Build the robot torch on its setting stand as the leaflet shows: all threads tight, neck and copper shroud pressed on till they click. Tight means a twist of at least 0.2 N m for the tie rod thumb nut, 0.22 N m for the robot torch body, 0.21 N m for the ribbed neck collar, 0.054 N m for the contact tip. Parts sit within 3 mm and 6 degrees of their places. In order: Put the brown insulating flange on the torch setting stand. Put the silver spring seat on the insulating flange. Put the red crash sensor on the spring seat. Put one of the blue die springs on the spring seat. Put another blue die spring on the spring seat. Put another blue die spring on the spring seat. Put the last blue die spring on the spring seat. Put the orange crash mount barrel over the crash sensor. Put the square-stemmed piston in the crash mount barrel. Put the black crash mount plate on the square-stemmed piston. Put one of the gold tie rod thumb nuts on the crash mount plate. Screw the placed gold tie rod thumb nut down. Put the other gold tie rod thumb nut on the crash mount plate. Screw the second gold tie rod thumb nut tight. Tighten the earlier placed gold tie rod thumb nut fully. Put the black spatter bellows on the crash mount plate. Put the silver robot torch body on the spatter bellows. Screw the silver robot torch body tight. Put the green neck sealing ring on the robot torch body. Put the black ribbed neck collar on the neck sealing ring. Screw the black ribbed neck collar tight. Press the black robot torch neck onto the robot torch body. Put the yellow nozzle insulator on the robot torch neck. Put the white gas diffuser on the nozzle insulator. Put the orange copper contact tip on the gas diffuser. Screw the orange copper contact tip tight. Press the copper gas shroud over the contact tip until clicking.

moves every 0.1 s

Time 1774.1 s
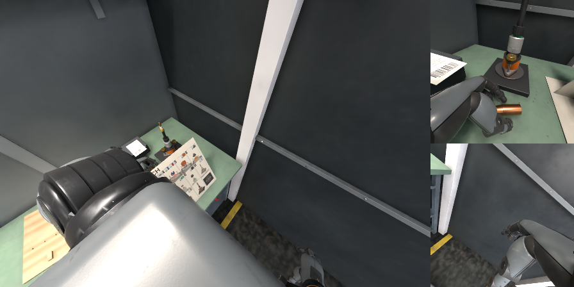C551 R576678242500600500564500576096t517487622i529606623m506607625r482607621e520602150 L408695354564574480486486402021t517480624i526428625m506456575r487460567e404593288 E540552

L500502500
L500500500i500499500
hold
L500500500
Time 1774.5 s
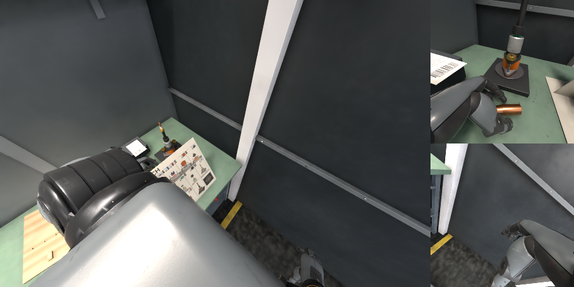C551 R576678242500600500564500576096t517487622i529606623m506607625r482607621e520602150 L408695354564574480486486402021t517480624i526428625m506456575r487460567e404594288 E540552

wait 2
Li500499500
Lt500497500i500503500
Lt500495500i500505500
L500499500i500505500
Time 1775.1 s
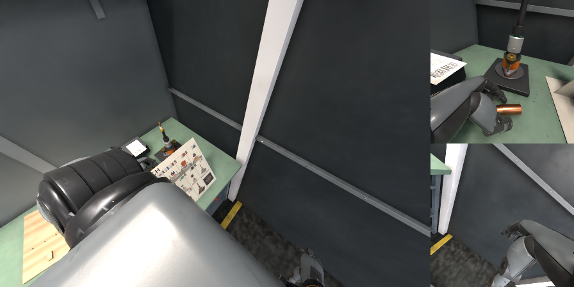C551 R576678242500600500564500576096t517487622i529606623m506607625r482607621e520602150 L408695354564574480486486402018t517477624i526431625m506456575r487460567e404593288 E540552

Lt500496500i500505500
Lt500496500i500505500
Lt500496500i500505500
Lt500496500i500506500
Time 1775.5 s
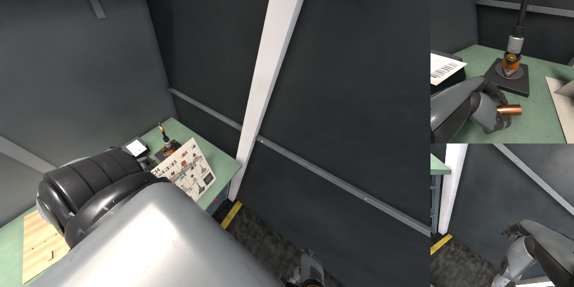C551 R576678242500600500564500576096t517487622i529606623m506607625r482607621e520602150 L408694354564574480486486402010t517473624i525437625m506456575r487460567e404593288 E540552

Lt499500500i500502500
Lt500496499i499505498m500500499r500500499
Lt501492498i499508497m500500497r500500497
Li499507498
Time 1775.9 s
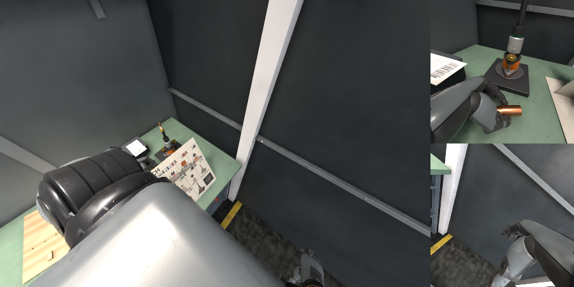C551 R576678242500600500564500576096t517487622i529606623m506607625r482607621e520602150 L408694354564574480486486402009t516472624i525439625m506456574r487460566e404593288 E540552

Lt502491498i500507498m500500497r500500497
Lm500500497r500500497
Lm500500497r500500497
Li499508498m500500497r500500497
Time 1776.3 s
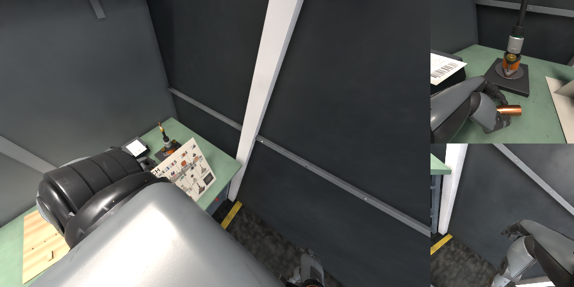C551 R576678242500600500564500576096t517487622i529606623m506607625r482607621e520602150 L408694354564574480486486402008t516472623i525439625m506456570r487460562e404593288 E540552

L500499500501501501500
L500497500502505504500m500500497r500499497
L500495500503509508500
L500493501504513511500m500500497r500499498
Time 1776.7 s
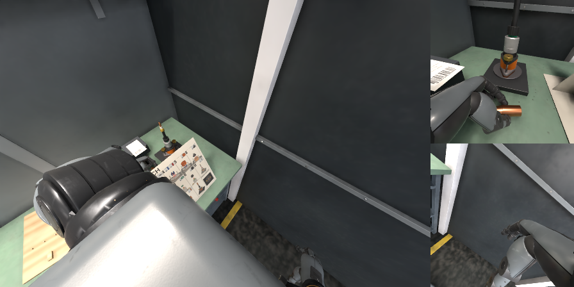C551 R576678242500600500564500576096t517487622i529606623m506607625r482607621e520602150 L408694354557579478480487403008t516472623i525439625m506456566r487459558e402591287 E540552

L499492500506515512500
L500492500507516513500m500499498r500499499
L500493500508517513500
L500493499509517512500
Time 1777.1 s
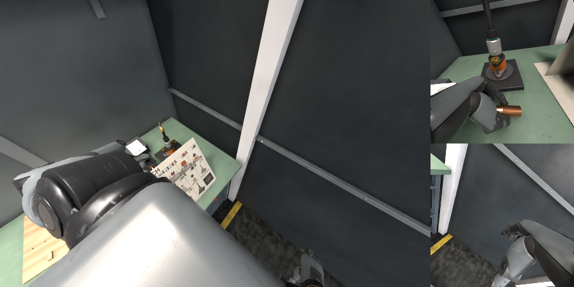C551 R576678242500600500564500576096t517487622i529606623m506607625r482607621e520602150 L407691354535591476459491409009t516472623i525439625m506455564r487458557e397584285 E540552

L499494499509516511500
L499494499510516511500e492487498
L500495498510517510500
L500496497511517509500
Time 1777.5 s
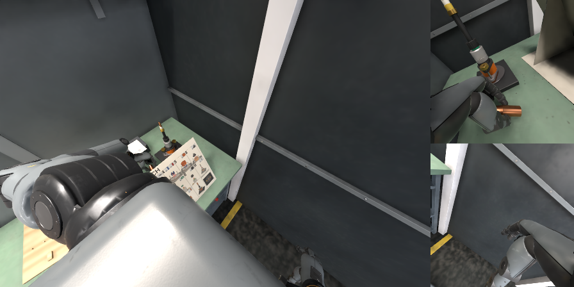C551 R576677242500600500564500576096t517487622i529606623m506607625r482607621e520602150 L406689353514598484439495421009t516472623i525439625m506455564r486458557e394579283 E540552

L499495498512516508500
L499496497512516508500
L498497497513516507500
L498498496513516506500
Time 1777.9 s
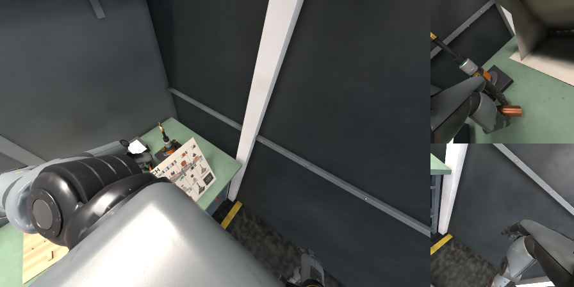C551 R576677242500600500564500576096t517487622i529606623m506607625r482607621e520602150 L405687353500600501421501438009t516472623i525439625m506455564r486458557e392578277 E540552

L498498496514516506500
L498498496514516505500
L498499496514517503500
L497500496514517502500e507514486
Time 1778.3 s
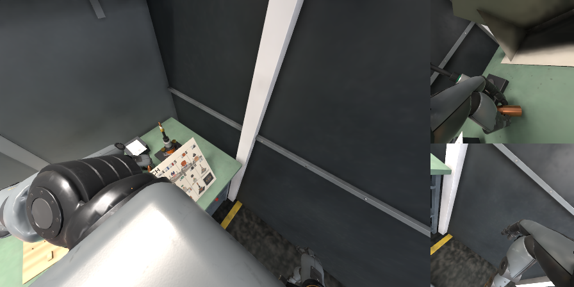C551 R576677242500600500564500576096t517487622i529606623m506607625r482607621e520602150 L404687352496597523408506460009t516472623i525439625m506455564r486458557e394582269 E540552

L497500496514516502500e507513488
L497500496515516501500e508515490
L496501496515516500500
L496502496514516499500
